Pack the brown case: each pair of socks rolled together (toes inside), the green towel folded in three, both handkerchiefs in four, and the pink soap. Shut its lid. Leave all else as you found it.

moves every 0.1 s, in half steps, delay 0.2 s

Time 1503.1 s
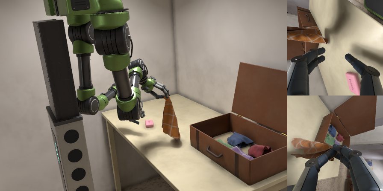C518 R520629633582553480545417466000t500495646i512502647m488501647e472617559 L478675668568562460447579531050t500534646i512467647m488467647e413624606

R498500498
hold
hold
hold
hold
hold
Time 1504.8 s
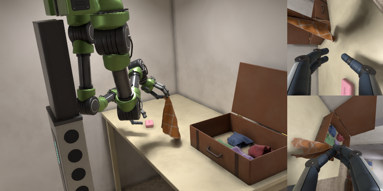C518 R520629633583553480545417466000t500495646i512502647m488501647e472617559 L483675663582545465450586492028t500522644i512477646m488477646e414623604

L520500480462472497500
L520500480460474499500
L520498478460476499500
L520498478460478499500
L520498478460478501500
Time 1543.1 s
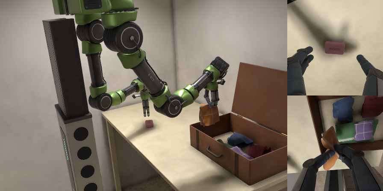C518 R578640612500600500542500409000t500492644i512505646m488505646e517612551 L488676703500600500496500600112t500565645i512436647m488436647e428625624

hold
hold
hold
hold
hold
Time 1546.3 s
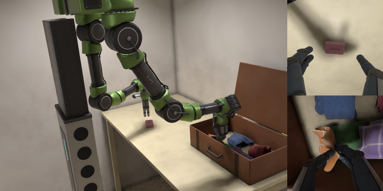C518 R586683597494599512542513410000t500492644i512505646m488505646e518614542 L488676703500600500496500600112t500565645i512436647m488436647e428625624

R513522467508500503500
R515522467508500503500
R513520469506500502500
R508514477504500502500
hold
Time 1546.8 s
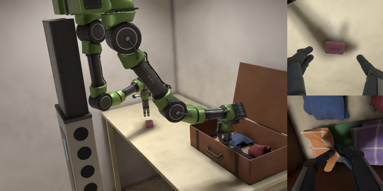C518 R589688591492598517541519411000t500492644i512505646m488505646e521612539 L488676703500600500496500600112t500565645i512436647m488436647e428625624

hold
hold
hold
hold
R500498496494500498500
R503494492487500493500
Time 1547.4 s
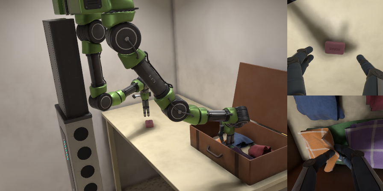C518 R590689589491598518541520411000t500492644i512505646m488505646e523612539 L488676703500600500496500600112t500565645i512436647m488436647e428625624

R503492490481500490500
R503492490479500490500
hold
R500496496
hold
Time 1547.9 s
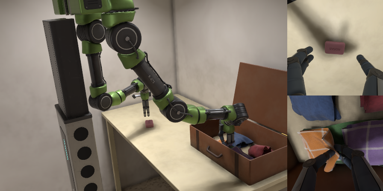C518 R591688587496600509542509410000t500492644i512505646m488505646e520613540 L488676703500600500496500600112t500565645i512436647m488436647e428625624

hold
hold
R498496496494500498500t500515492
R500494494488500495500t500508495i500494496m500494496
R501494492483500493500t500495499i500507499m500507499
R503494490483500491500t500486501i500516500m500516500
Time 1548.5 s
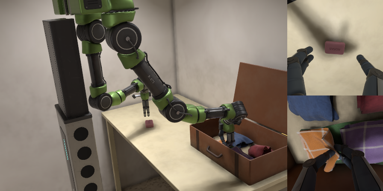C518 R591688587497600505542506409000t500492644i512505646m488505646e520613540 L488676703500600500496500600112t500565645i512436647m488436647e428625624

R503494490483500491500t500484502i500517501m500517501
R503492490483500491500t500489501
R503492490483500493500t500496501i500505501m500505501
R503494490481500492500
R503494492481500492500
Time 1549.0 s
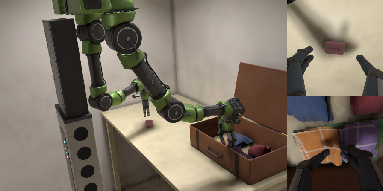C518 R592687584503600493542492410027t500477645i512522646m488522646e518614542 L488676703500600500496500600112t500565645i512436647m488436647e428625624

R503494490483500491500
R505492486489500493500
R505490482
R508490479
R508490477
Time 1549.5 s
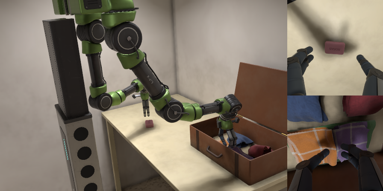C518 R593686583508598482541480411028t500477646i512522647m488522647e517614543 L488676703500600500496500600112t500565645i512436647m488436647e428625624

R508490475
R508486477
R505480482504500502500
R503470490506500502500
R500464494510500505500
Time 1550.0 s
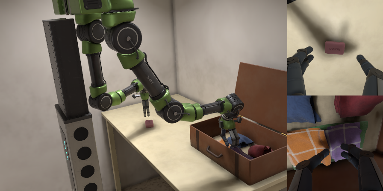C518 R595684578509598482541479411028t500477646i512522647m488522647e517614541 L488676703500600500496500600112t500565645i512436647m488436647e428625624

R500462498510500505500
R493456511511500507500
R486450529513500507500
R480444543515500507500
R476444548515500507500
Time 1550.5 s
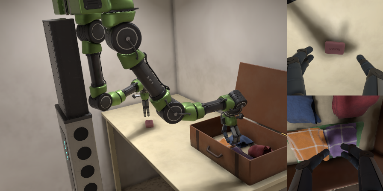C518 R595678578506599487542486410028t500477646i512522647m488522647e518614540 L488676703500600500496500600112t500565645i512436647m488436647e428625624

R476444550515500507500
R476446546514500505500
R483460533510500505500
R489478517506500502500
hold
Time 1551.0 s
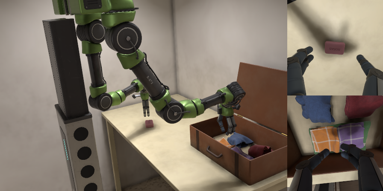C518 R591666588501600498542498409028t500477646i512522647m488522647e517614541 L488676703500600500496500600112t500565645i512436647m488436647e428625624

hold
R498498498
hold
R497490494500504500500 L504504498500500506500t500497500i500502500m500501500
R493476487500514500500 L512514499501500518500t500491502i500507501m500506501
R490464481500522500500 L520522500500500528500t500497501i500502501m500502501
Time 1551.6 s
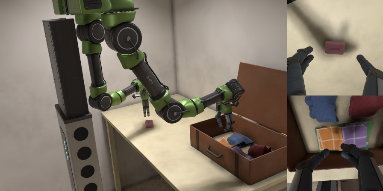C518 R590664589500600500542500409028t500477646i512522647m488522647e517614541 L488676703500600500496500600112t500565645i512436647m488436647e428625624

R486458477500526500500 L526528500499498536500t500491501i500507501m500507501
R486454477500526500500 L528528498499498538500t500503499i500499499m500499499
R484454475500526500500 L528530498499498538500t500503499m500499499
R486452475500528500500 L528530498499500538500
R484452475500528500500 L528530498499500538500i500498500
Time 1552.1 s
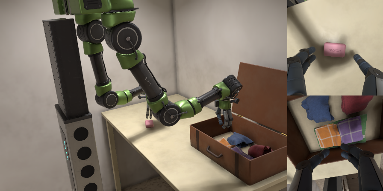C518 R587656585500600500526500404028t500477646i512522647m488522647e512617539 L493682703476597499496500600102t500560646i512441647m488440647e439624633

R482456472500528500500 L520528500499500532500
R478460470500528500500 L508524499
R475464466500530500500 L496522498
R471466463500530500500 L490520497
R469468461500530500500 L486522499
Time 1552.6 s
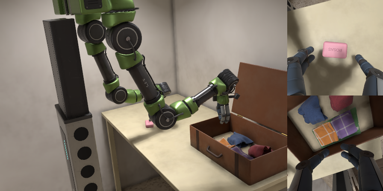C518 R584647580500600500506500400028t500477646i512522647m488522647e507619536 L496688703458591498496500600105t500562646i512439647m488439647e449622639

R471468461500530500500 L486522499
R471470463500532500500 L488522499
R473468464500532500500 L488522499
R471470463500530500500 L488522499
R471468463500530500500 L488522499
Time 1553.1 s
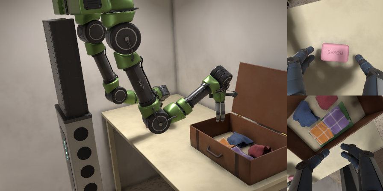C518 R578641572500600500484500401028t500477646i512522647m488522647e500622532 L494693703458591498495500600105t500562646i512439647m488439647e449622639

R469468463500530500500 L488522499
R471468461500532500500 L488522497
R475474468500526502500 L490518499
L494510500
hold
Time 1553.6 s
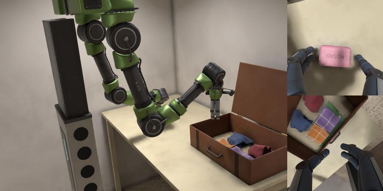C518 R573635565500600500464501407028t500477646i512522647m488522647e494623530 L492697703458591498495500600105t500562646i512439647m488439647e448622638

hold
R498498498
hold
hold
hold
hold
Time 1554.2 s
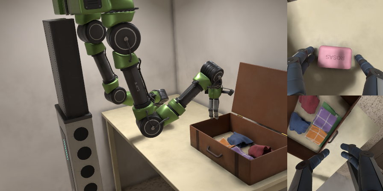C518 R572634564499600500461500408028t500477646i512522647m488522647e494623530 L491698703458591498496500600105t500562646i512439647m488439647e448622638

L498498500
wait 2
Lt500495500i500505500m500505500
hold
Li500505500
L498500500t500495500i500505500m500505500
Lt500495500i500505500m500505500
Lt500495500i500505500m500505500
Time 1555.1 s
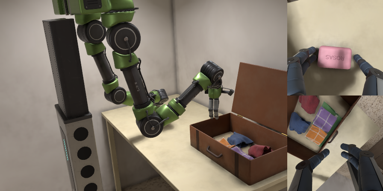C518 R572634564499600500461500408028t500477646i512522647m488522647e494623530 L491698703458591498496500600094t500556646i512445647m488445647e448622638

Lt500495500i500505500m500505500
Lt500495500i500505500m500505500
Lt500495500i500505500m500505500
Lt500499500i500501500m500501500
Lt500494500i500504500m500504500
Lt500489500i500508500m500508500
Lt500485499i500511500m500511500
hold
Lt500485499i500513500m500513500
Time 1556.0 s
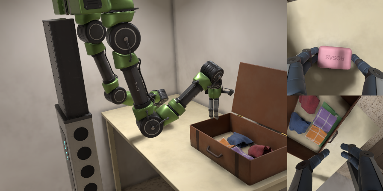C518 R572634564499600500461500408028t500477646i512522647m488522647e494623530 L491698703458591498496500600080t500548645i512451646m488451647e448622638

Lt500486499
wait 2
L498484498
L498468498
L498456498
L500452496500502500500
L508444481500510500500
L517434463500520500500
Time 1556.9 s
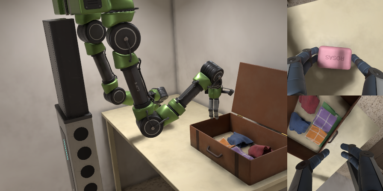C518 R572634564499600500461500408028t500477646i512522647m488522647e494623530 L491692703458591498496500600080t500548645i512451646m488451647e446623637

L524428448500526500500
L525426442500530500500
L525426440500530500500
L527426440500532500500
L527424440500532500500
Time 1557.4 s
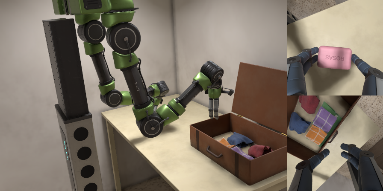C518 R572634564499600500461500408028t500477646i512522647m488522647e494623530 L495680695458591505511500599080t500548645i512451646m488451647e442624633

L527428440500532502500
L532438432498534502500
L536450427498536500500
L539458419498536500500
L541462419500536500500
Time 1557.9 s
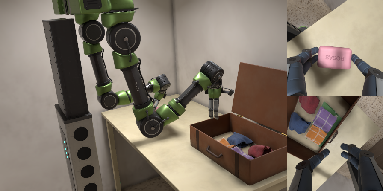C518 R572634564499600500461500408028t500477646i512522647m488522647e494623530 L503665681460591515536500593080t500548645i512451646m488451647e437625628

L541464417500538500500
L541466417500538500500
L541466417498538500500
L539466423498536500500
L529474444498526500500
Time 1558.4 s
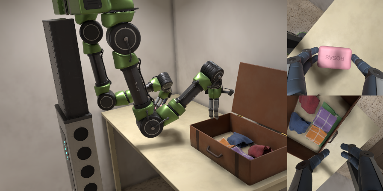C518 R572634564499600500461500408028t500477646i512522647m488522647e494623530 L512658665466590526559500581080t500548645i512451646m488451647e436625626

hold
hold
hold
hold
hold
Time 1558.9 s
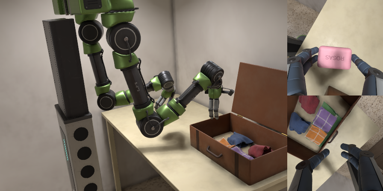C518 R572634564499600500461500408028t500477646i512522647m488522647e494623530 L516655658469591529568500573080t500548645i512451646m488451647e437625625

B506505494
B516514483
B527525472
B535532463
R503500514498500500500 B542537458
B545539455
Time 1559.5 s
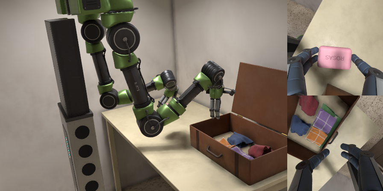C518 R574634563500600501457501410028t500477646i512522647m488522647e496623535 L522654660471591531571500570080t500548645i512451646m488451647e443625633

B544539455
R499500494 B539535458
B532528466
B523520476
B512510487
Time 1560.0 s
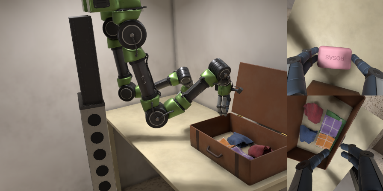C518 R587634571500600500442500418028t500477646i512522647m488522647e504623555 L553655675476591534582501557080t500548645i512451646m488451647e470625661

hold
hold
hold
hold
L504502504500500500500
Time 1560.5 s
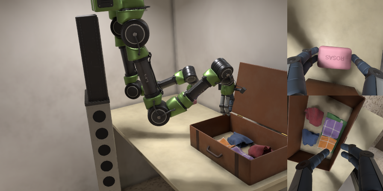C518 R589634570500600500439500420028t500477646i512522647m488522647e505623557 L557655675477591535584500554080t500548645i512451646m488451647e473625664

hold
hold
hold
hold
hold
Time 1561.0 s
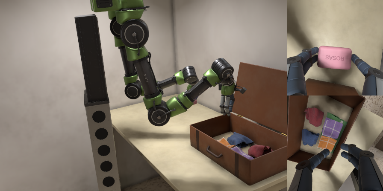C518 R590634570500600500439500420028t500477646i512522647m488522647e505623557 L558655676477591535584500554080t500548645i512451646m488451647e474625664

hold
hold
R498498498 L500498496
R498494482500504500500 L512498471500502500500
R497488462500508500500 L527498442500506500500
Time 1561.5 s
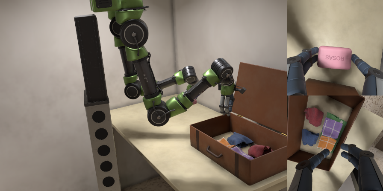C518 R589634570500600500439500420028t500477646i512522647m488522647e505623557 L558655676477591536584500554080t500548645i512451646m488451647e474625664

R498486446500510500500 L539498419500508500500
R501484440500512500500 L544498407500508500500
R501484438500512500500 L546498405500508500500
R501482438500512500500 L546498405500508500500
R499482438498512500500 L546498405498508498500
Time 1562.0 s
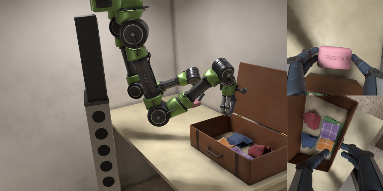C518 R590632562500600500435500424028t500477646i512522647m488522647e506623555 L565655663478590537586500550080t500548645i512451646m488451647e483623660

R499482440498512498500 L544498407498508498500
R496484448498512500500 L542500409498508500500
R494486455500512500500 L539504411
R493488461500512500500 L539506411500506500500
R495488465500512500500 L539508413
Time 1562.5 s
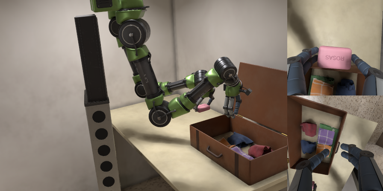C518 R590629550500600500429500429028t500477646i512522647m488522647e508623553 L573655646480590538589500546080t500548645i512451646m488451647e492621653

R495488465500512500500 L537508413498506498500
R493488467498512500500 L535508419
R494490477 L523504440
L513500469
R496496498
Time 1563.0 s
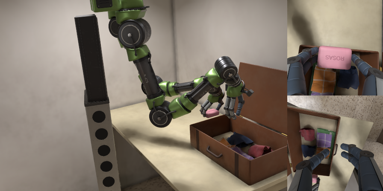C518 R589627542500600500423500436028t500477646i512522647m488522647e509622550 L583657626482590539590500543080t500548645i512451646m488451647e504614642

hold
hold
hold
hold
hold
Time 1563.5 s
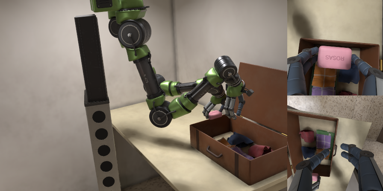C518 R589626541500600500422500437028t500477646i512522647m488522647e509622550 L584658624482591538591500542080t500548645i512451646m488451647e505613641

hold
L498500504
hold
hold
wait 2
L496518502
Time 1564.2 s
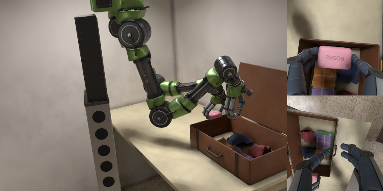C518 R589626541500600500422500437028t500477646i512522647m488522647e509622550 L584658624482591538591500542080t500548645i512451646m488451647e505613641

L496538504
L496556504
L496562506
L496564506
L496564506500502500500
L498558504
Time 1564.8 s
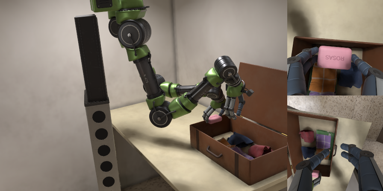C518 R589626541500600500422500437028t500477646i512522647m488522647e509622550 L584665624482591538591500542080t500548645i512451646m488451647e504614641

L498554504
L498550502
L496548502
L496548502
L496548504
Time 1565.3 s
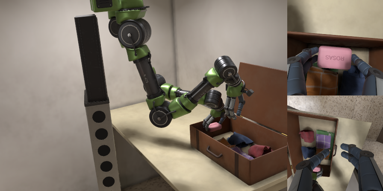C518 R589626541500600500422500437028t500477646i512522647m488522647e509622550 L584678625482591539591500542080t500548645i512451646m488451647e505613641

L496548504
L496546504
L498536502
L498528502
L498522502
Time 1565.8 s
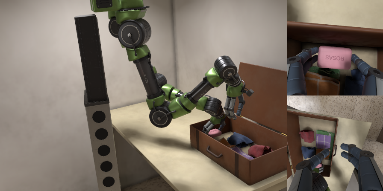C518 R589626541500600500422500437028t500477646i512522647m488522647e509622550 L583688625482591539591500542080t500548645i512451646m488451647e507612640

L498520502
L498516500
L498516500
hold
hold
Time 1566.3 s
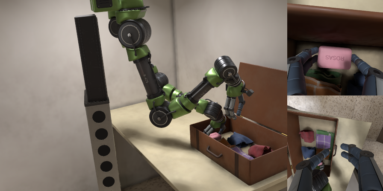C518 R589626541500600500422500437028t500477646i512522647m488522647e509622550 L583694625482591538591500542080t500548645i512451646m488451647e509610639

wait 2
Lt500489500i500509500m500509500
Lt500496500i500503500m500503500
L498498502t500501500i500499500m500499500
Lt500502500i500498500m500498500
Lt500503500i500497500m500497500
